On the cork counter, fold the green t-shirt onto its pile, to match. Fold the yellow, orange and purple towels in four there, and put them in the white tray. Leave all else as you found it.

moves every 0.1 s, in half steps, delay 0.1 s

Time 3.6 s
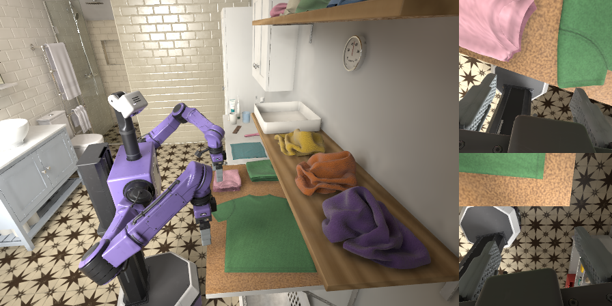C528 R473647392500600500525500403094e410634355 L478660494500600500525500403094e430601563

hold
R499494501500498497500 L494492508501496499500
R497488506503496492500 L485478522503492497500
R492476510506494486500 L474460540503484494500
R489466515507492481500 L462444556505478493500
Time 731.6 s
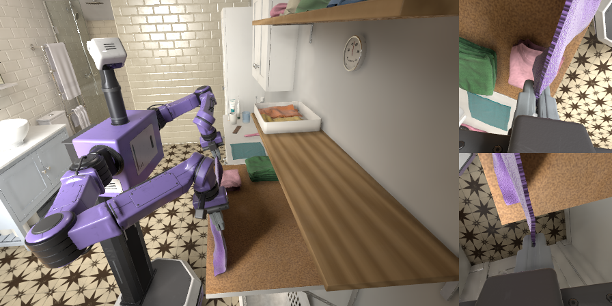C528 R489635384521598501597479506003e407594338 L482635492520595523403523488007e462578563

R542510502500500492500 L544510504499504493500
R542510502 L542510502499502493500
R544510504500500492500 L542510502499504493500
R541514504500500492500 L540516502500502494500
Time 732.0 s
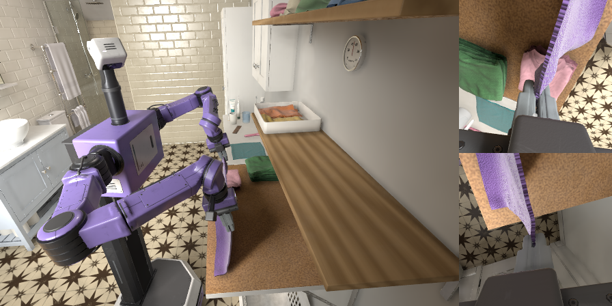C528 R497637385526597502596474506003e412594340 L490637492524594523404527490007e463579562

R537520502500500492500 L538520503500504492500
R534524502500500492500 L534524502500502492500
R531526502500500492500 L532526503500502492500
R532528503501500489500e511518503 L531526502500502492500
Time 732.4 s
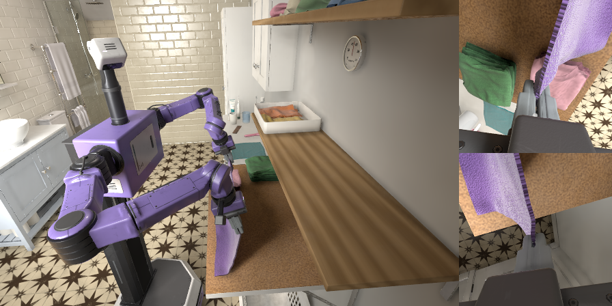C528 R503641385529596502595471506003e415595341 L496641493528593523405531491007e463581562

R532528503501500489500e514518504 L532528503500502492500
R534528502501500489500e512516505 L532528503500502492500
R533526500499500490500e512514505 L534528502500502492500e503510500
R533526500500500492500 L532528503500502492500e506516495
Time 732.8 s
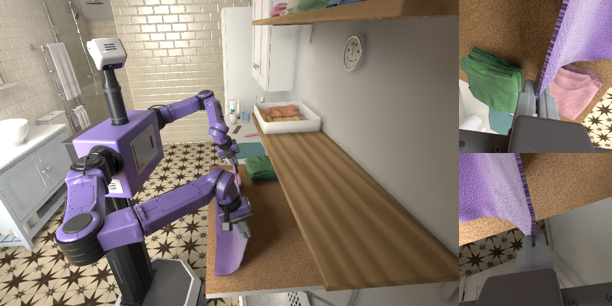C528 R509646386535594503594465506003e417598342 L502646493532592523407535492007e464583562

R532526503500500492500 L533526500502504490500e506516497
R532528503500500492500 L532528503503502492500
R532528503499500490500 L534528502500502492500
R534526502501500489500 L535526503500500492500
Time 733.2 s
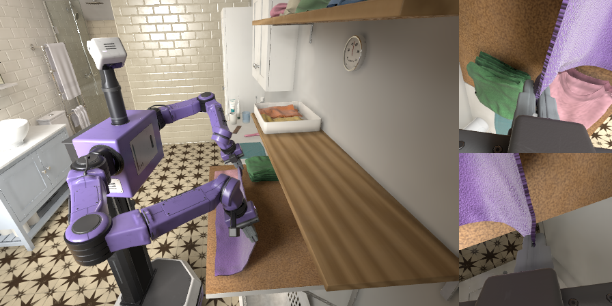C528 R515651386539592503592461506003e420600344 L508651494537590524408539494007e465586561

R535526500 L534524502500500492500
R534524502500500492500 L534524502500500492500
R534526502500500492500 L534524502500502492500
R534524502501500489500e515522511 L535526503500502492500
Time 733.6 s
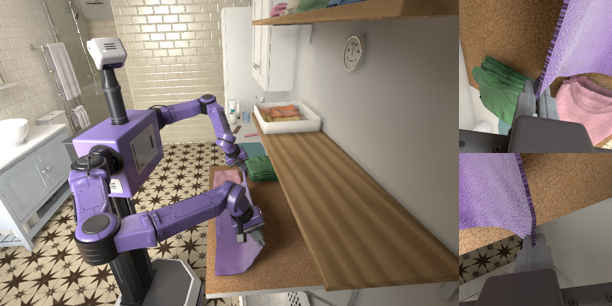C528 R521656386543590503590457506003e423602345 L514655494541588524410544494007e466589559

R535526503501500489500 L535526503500500492500
R535526503500500492500 L534526502500500492500
R535526500500500492500 L534526502500500492500
R537524502500500492500 L534526502499500490500
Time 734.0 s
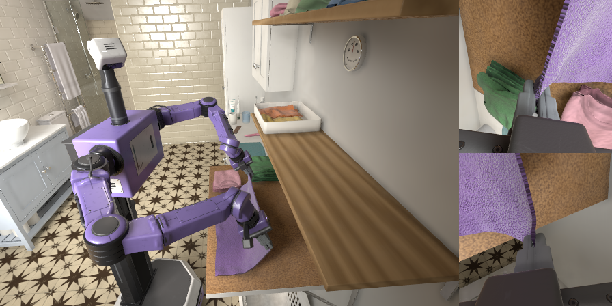C528 R528660387548588504587452506003e426605347 L520660494545586524412548494007e467592558

R535524500499500490500 L535524503499500490500
R535524503500500492500 L535524503500500492500
R534524502500500492500 L535524503500500492500
R535524503500500492500 L537526502500500492500
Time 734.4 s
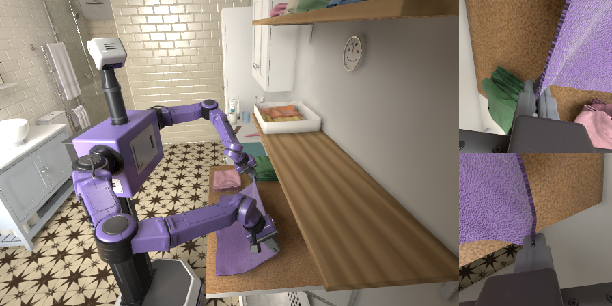C528 R535665387552585504585447505003e430608351 L528665495550583524415553494007e468596556

R537524502500500492500 L537526502500500492500
R537524502500500492500 L537524502500502492500
R534524502500500492500 L535524503
R530520500500500492500e515518516 L530520503500500494500
